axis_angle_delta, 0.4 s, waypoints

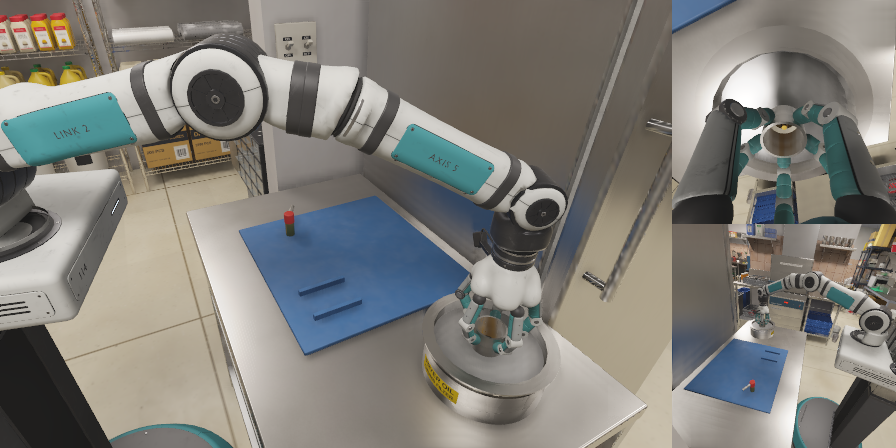R 769 -144 926, 0 1 -100, 51 -86 -1, 46, tips 0 -31 146, 29 -9 146, 18 25 146, -18 25 146, -30 -9 147. Base. Camera 422 -547 1435, 17 82 -54, 98 -21 0

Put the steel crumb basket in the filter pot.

position: 0.0 0.0 -0.9; rotation: 0.23 -0.97 -0.01 0.1; gripper: 3.1; thumb: 0.0 2.1 -1.0; index: -3.0 1.0 -1.8; middle: -1.9 -2.6 -1.8; ring: 1.8 -2.6 -1.8; little: 3.3 0.8 -1.9
base: 0.0 0.0 0.0
